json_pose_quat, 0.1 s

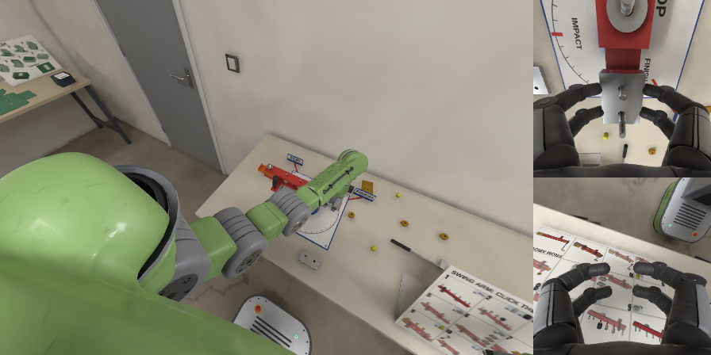R 326 -513 194, 0 1 -100, -32 95 1, 28, tips 18 -22 130, 18 22 130, -18 22 130, -18 -22 130. L 623 15 131, 1 1 -100, 100 -1 1, 50, tips 19 32 136, 18 -33 135, -18 -33 134, -18 33 135. Base. Camera 99 36 870, 52 31 -79, 51 -86 0
{"right": {"position": [0.326, -0.513, 0.194], "rotation": [0.001, 0.163, -0.987, -0.003], "gripper": 0.028, "thumb": [0.018, -0.022, 0.130], "index": [0.018, 0.022, 0.130], "middle": [-0.018, 0.022, 0.130], "ring": [-0.018, -0.022, 0.130]}, "left": {"position": [0.623, 0.015, 0.131], "rotation": [0.002, 0.712, 0.702, 0.009], "gripper": 0.050, "thumb": [0.019, 0.032, 0.136], "index": [0.018, -0.033, 0.135], "middle": [-0.018, -0.033, 0.134], "ring": [-0.018, 0.033, 0.135]}, "base": [0.000, 0.000, 0.000]}

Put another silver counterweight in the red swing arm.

{"right": {"index": [0.018, 0.023, 0.131], "middle": [-0.018, 0.022, 0.131], "ring": [-0.018, -0.022, 0.131]}, "left": {"rotation": [0.001, 0.712, 0.702, 0.009], "gripper": 0.036, "thumb": [0.019, 0.031, 0.136], "index": [0.018, -0.031, 0.135], "middle": [-0.018, -0.031, 0.134], "ring": [-0.018, 0.031, 0.135]}}
